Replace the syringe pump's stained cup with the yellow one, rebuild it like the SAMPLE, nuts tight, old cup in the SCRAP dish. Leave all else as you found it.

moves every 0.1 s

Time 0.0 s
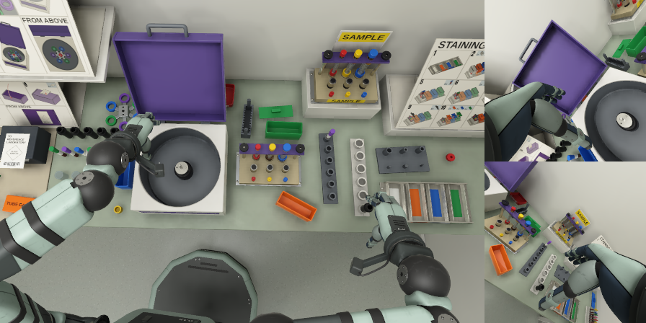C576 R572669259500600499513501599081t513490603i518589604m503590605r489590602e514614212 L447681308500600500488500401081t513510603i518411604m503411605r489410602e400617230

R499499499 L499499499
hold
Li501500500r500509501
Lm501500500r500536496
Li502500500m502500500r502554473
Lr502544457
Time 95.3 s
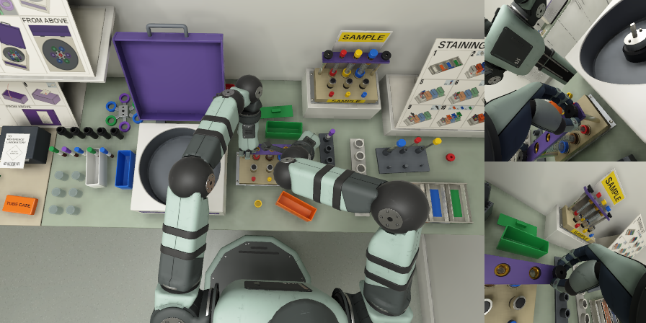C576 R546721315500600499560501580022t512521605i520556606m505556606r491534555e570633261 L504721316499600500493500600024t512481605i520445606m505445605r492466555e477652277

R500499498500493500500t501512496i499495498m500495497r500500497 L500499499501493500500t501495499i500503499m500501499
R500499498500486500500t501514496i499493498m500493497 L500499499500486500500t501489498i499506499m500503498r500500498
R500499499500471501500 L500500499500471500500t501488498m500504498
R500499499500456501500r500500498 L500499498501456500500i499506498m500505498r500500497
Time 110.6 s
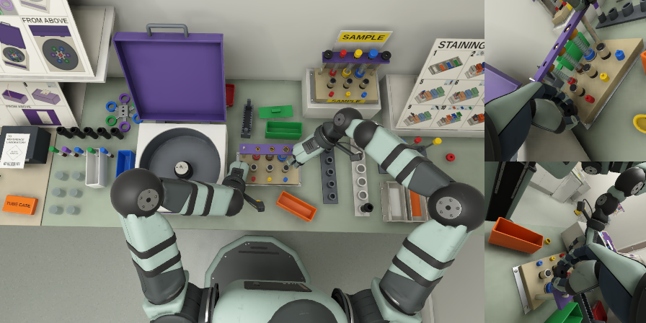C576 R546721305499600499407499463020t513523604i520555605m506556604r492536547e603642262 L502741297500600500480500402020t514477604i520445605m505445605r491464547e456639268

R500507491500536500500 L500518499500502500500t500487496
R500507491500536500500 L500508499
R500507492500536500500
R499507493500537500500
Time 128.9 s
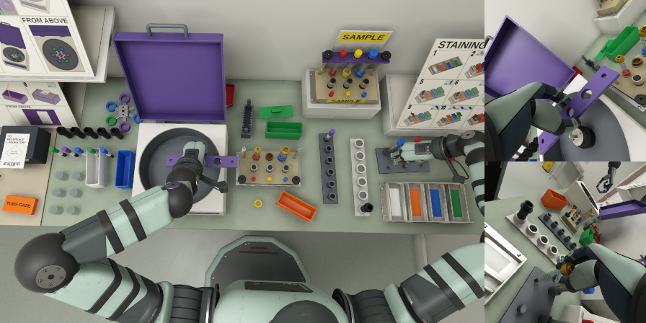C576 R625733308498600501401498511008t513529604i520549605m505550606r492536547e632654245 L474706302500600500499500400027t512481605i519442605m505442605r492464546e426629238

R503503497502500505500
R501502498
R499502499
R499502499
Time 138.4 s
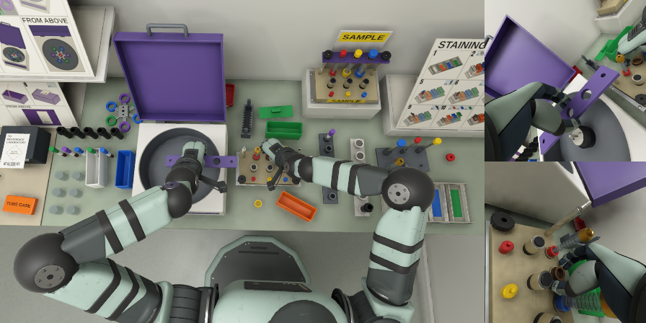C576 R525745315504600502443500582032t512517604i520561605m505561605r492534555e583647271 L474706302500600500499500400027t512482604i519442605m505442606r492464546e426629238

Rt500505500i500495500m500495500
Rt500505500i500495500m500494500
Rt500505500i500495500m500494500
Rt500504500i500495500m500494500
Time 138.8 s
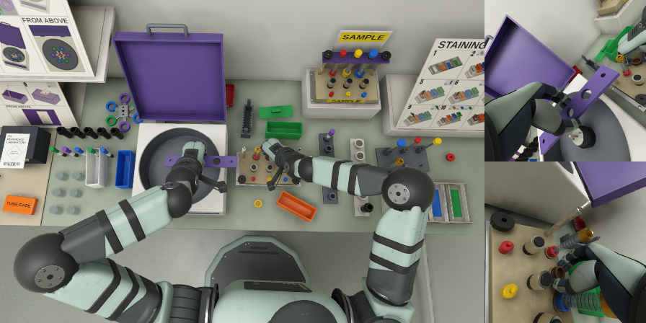C576 R525745316504600502443500582021t512522605i520556605m505555606r492534555e583647271 L474706302500600500499500400027t512482604i519442605m505442606r492464546e426629238

Rt500499500i500495500m500494500
Rt500502499i500499499m500498499
Rt501508498i500498499m500498498
Rt501513497i499497499m500497498r500500497
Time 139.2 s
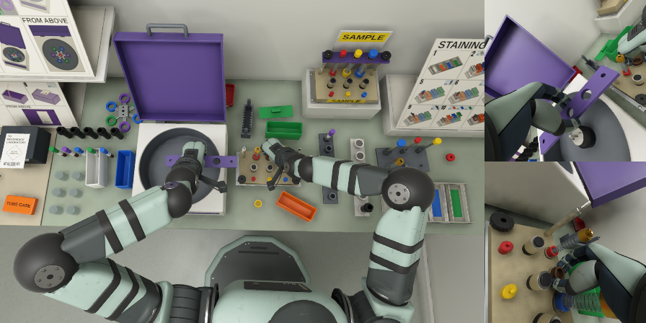C576 R525745316504600502443500582019t512522605i520554605m506553606r492534555e583647271 L474706302500600500499500400027t512482604i519442605m505442606r492464546e426629238

Rt501514497i499496499m499495498
R500496499t501512497i499495499m499494498
R500489499i499494498r500500498
R501478499r500500498
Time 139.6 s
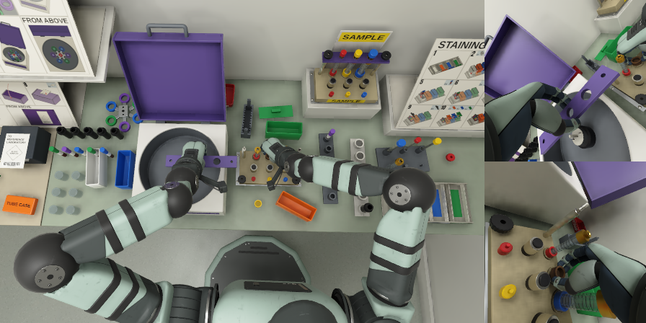C576 R525743316504600502443500582017t513524604i520554605m505553605r492534552e583646270 L474706302500600500499500400027t512482604i519442605m505442606r492464546e426629238

R501469498r500500498
R501464498t500507498i500496499m500496498r500500498
R501462499r500500498
R499465496500499500500r500501498e507484487
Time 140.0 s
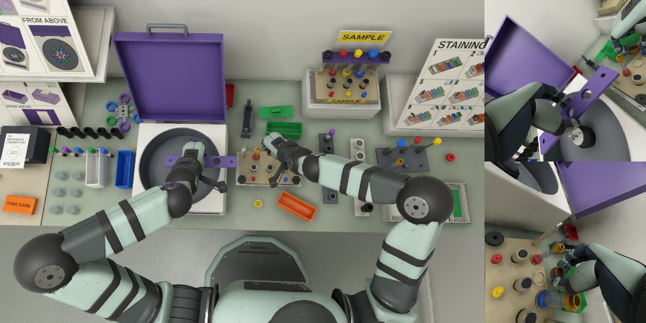C576 R525728315504600503443500582018t513523604i520554605m505553605r492534549e585637264 L474706302500600500499500400027t512482604i519442605m505442606r492464546e426629238

R497472491t500508498
R493483481500499500500
R486494468500498500500
R481505459500496500500r500501499
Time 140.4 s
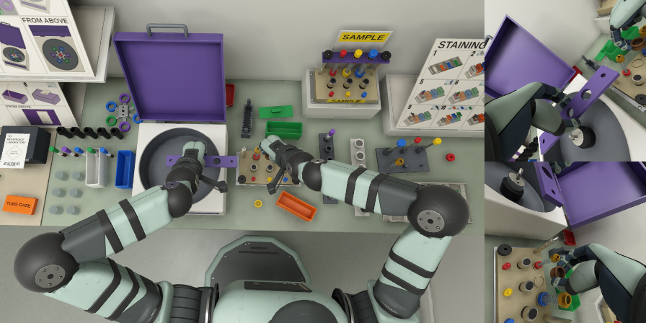C576 R522721308504600503442500581018t513523604i520554605m505553605r492535548e585631259 L474706302500600500499500400027t512482604i519442605m505442606r492464546e426629238

R479512454500496500500
R479517453500496500500
R480521454500495500500
R481525456500495500500
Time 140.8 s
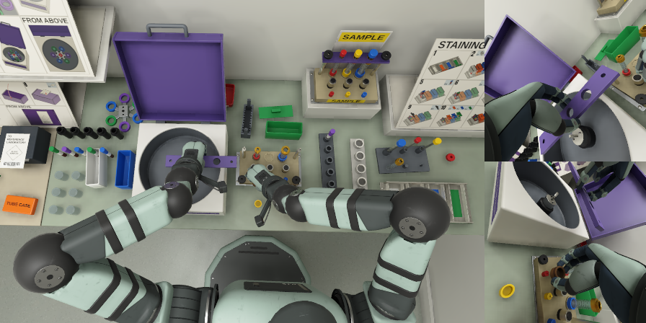C576 R513728288504600503436500577018t513523604i520554605m505553605r492536547e575630259 L474706302500600500499500400027t512482604i519442605m505442606r492464546e426629238

R482527457499495500500
R483529461499496500500
R486531467500497501500
R491528477e469521508
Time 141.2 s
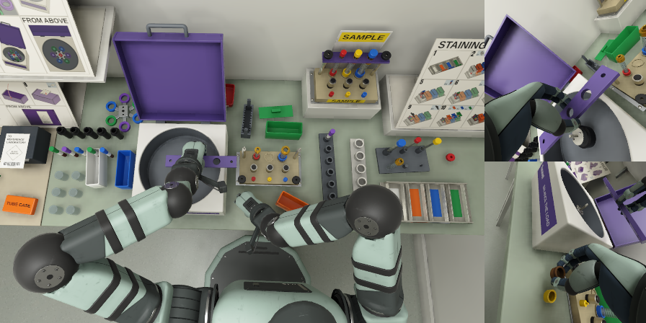C576 R505741272504600503432500573018t513523604i520554605m505553605r492536547e558635260 L474706302500600500499500400027t512482604i519442605m505442606r492464546e426629238

R496522488500499500500e484521511
R499514496e495517511
hold
hold
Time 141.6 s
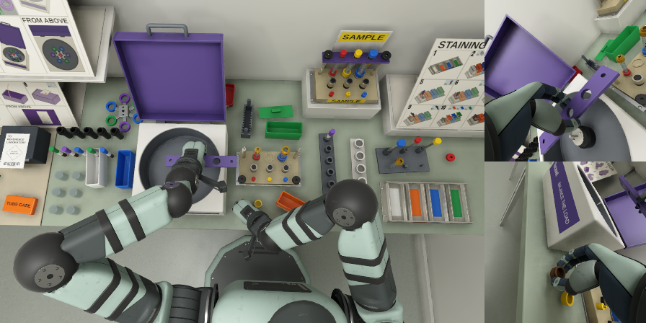C576 R504747269504600503431500572018t513523604i520554605m505553605r492536547e553641264 L474706302500600500499500400027t512482604i519442605m505442606r492464546e426629238

hold
hold
R501503498e502506505
R503507497500499500500e503512508
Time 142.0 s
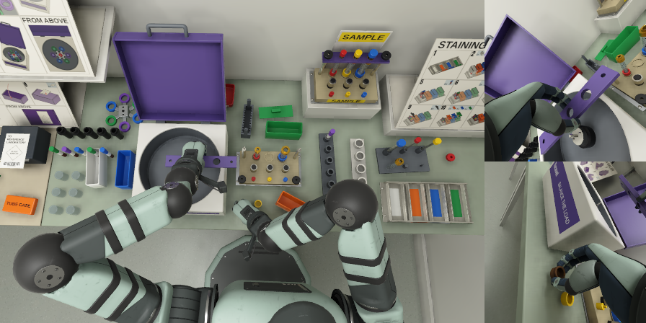C576 R504748269504600503431500572018t513523604i520554605m505553605r492536547e553642264 L474706302500600500499500400027t512482604i519442605m505442606r492464546e426629238

R503508498e503513509
R502507499e502513508
R500507499e501511507
R500506499
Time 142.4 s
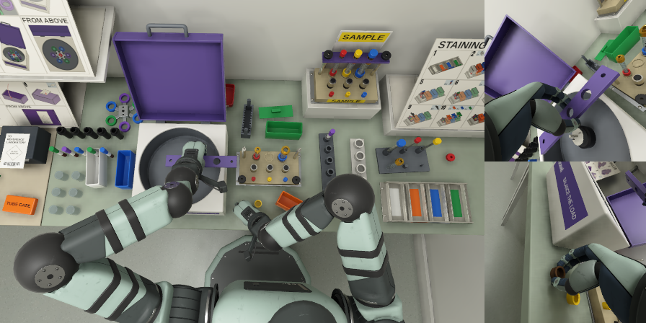C576 R504751268504600503430500572018t513523604i520554605m505553605r492536547e554647268 L474706302500600500499500400027t512482604i519442605m505442606r492464546e426629238

hold
Lt502483496m500509496
hold
hold
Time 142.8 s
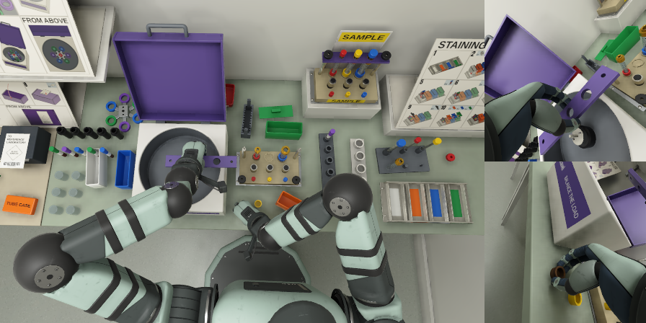C576 R504752268504600503430500572018t513523604i520554605m505553605r492536547e554648268 L474706302500600500499500400027t512482604i519442605m505442605r492464546e426629238

Rt500504499i499498499m500498499
Rt500501500i500499500m500499500
Rt500499500i500501500m500501500
hold
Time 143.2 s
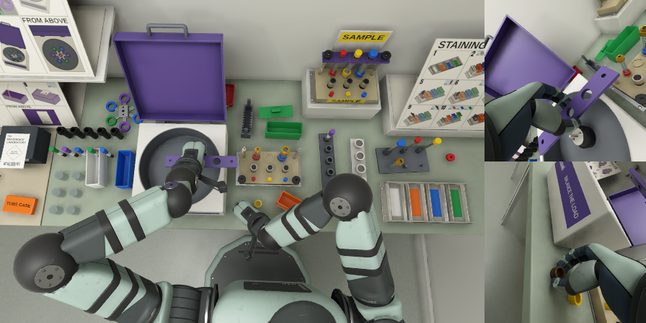C576 R504752268504600503430500572020t512522605i520555605m505554605r492536547e554648268 L474706302500600500499500400027t512482604i519442605m505442605r492464546e426629238

Rt500499500i500501500m500501500
Rt500499500i500502500m500502500
Rt500496500i500504500m500504500
Ri500504500m500504500
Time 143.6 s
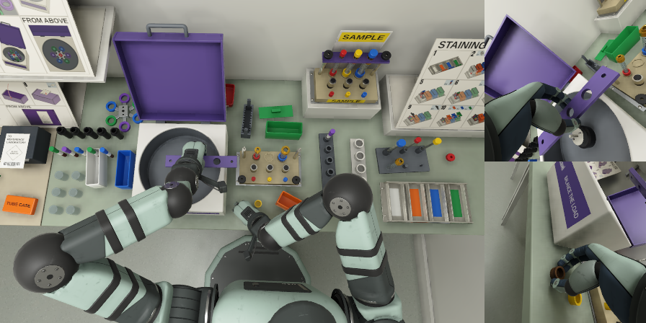C576 R504752268504600503430500572024t512520605i520557605m505556605r492536547e554648268 L474706302500600500499500400027t512482604i519442605m505442605r492464546e426629238

Rt500498500m500504500r500499504
Rr500498505
R501496499r500498506
R501491499r500499504
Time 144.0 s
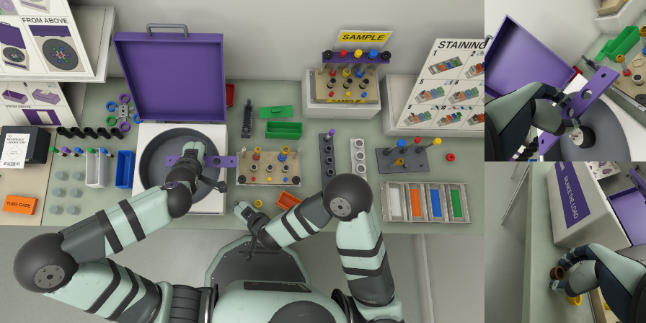C576 R504752268504600503430500572029t512518605i521560605m505560605r492534552e554647268 L474706302500600500499500400027t512482604i519442605m505442605r492464546e426629238

R502484499r500500503
R504477501501501500500i499501500r500500502
R510473505500504500500
R518470511500506500500
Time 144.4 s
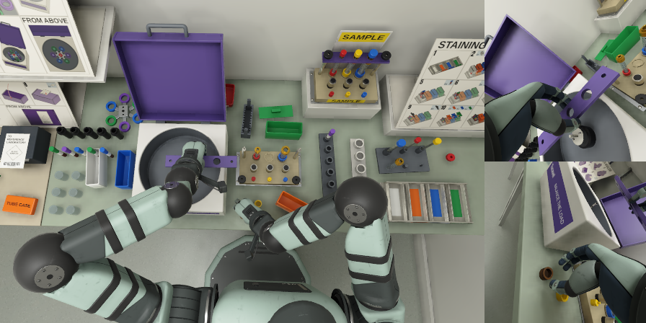C576 R506743270504600503432500573029t512518605i520560605m505560605r492534555e559640264 L474706302501600500499500400027t512482604i519442605m505442605r492464546e426629238

R523475516500507500500
R523487516500507500500
R519501513500506500500
R513515509500504500500
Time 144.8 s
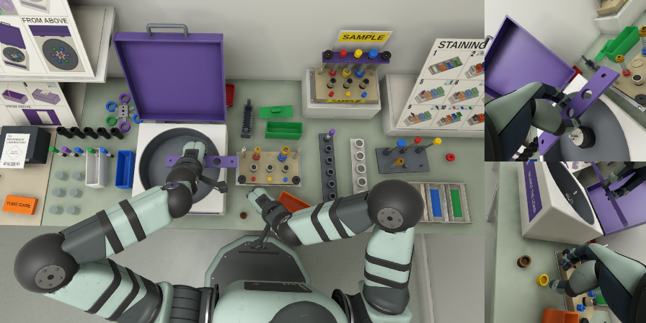C576 R515737276504600503440500580029t512518605i520561605m505560605r492534555e570635263 L474706302500600500499500400027t512482604i519442605m505442605r492464546e426629238

R508521505500503500500
R503518501e496518512
R501511499e497513508
hold
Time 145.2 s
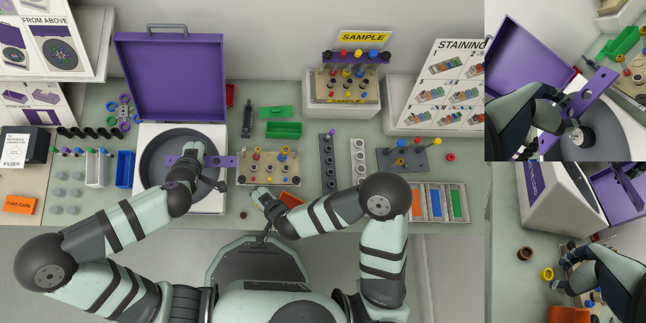C576 R517745278504600503442500581029t512518605i520561605m505560605r492534555e569641268 L474706302500600500499500400027t512482604i519442605m505442605r492464546e426629238

hold
R501500499500501500500 Lt500482496
hold
hold
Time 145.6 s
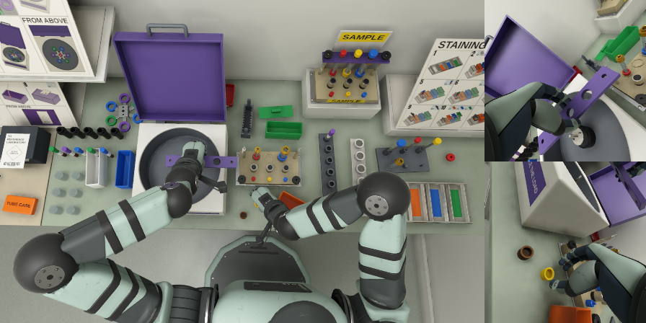C576 R517745278504600503443500582029t512518605i520561605m505560605r492534555e568641268 L474706302500600500499500400027t512482605i519442605m505442605r492464546e426629238

R498504498501500500500t500497500i500503500m501503500
R497509498502500500500
R498511498
R499512499m500501500
